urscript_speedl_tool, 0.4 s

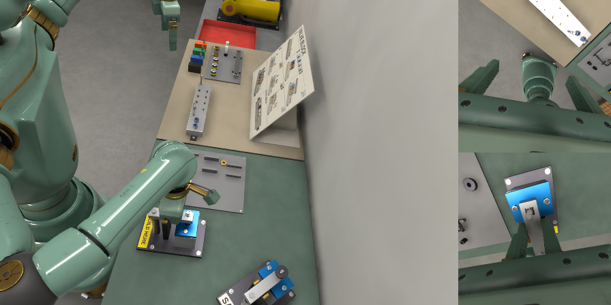R -42 663 341, 2 100 0, -8 0 -100, 23. L -127 507 883, 0 100 0, 33 0 -94, 110. Base. Camera 1653, 10 76 64, 99 -13 0

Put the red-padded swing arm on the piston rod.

speedl(in_tool([-0.001, 0.000, 0.002, 0.00, 0.00, 0.00]), a=5) # right
rq_move(255) # right
speedl(in_tool([0.000, 0.000, 0.000, 0.00, 0.00, 0.00]), a=5) # left
rq_move(0) # left
set_base([0.000, 0.000, 0.000])
